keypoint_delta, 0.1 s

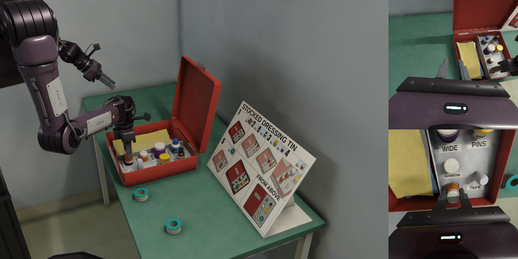R -260 789 1160, 0 100 0, 40 0 -92, 29. L -350 605 1404, 69 71 12, 18 0 -98, 24. Base. Camera 868, 0 51 86, 100 0 0

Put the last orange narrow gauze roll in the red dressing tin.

R498502499512499474489499527 L500500500 B500500500
